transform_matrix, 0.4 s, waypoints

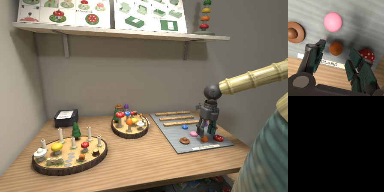R 611 -393 63, 0 0 -100, -19 -98 0, 58. Base. Camera 99 239 480, 86 -42 -29, -42 -90 4
matrix: 0.981 -0.193 -0.003 0.611 -0.193 -0.981 0.003 -0.393 -0.003 -0.002 -1.000 0.063; gripper: 0.058
base: 0.000 0.000 0.000

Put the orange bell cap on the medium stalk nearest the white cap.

matrix: 0.981 -0.192 -0.002 0.613 -0.192 -0.981 0.003 -0.393 -0.002 -0.002 -1.000 0.029
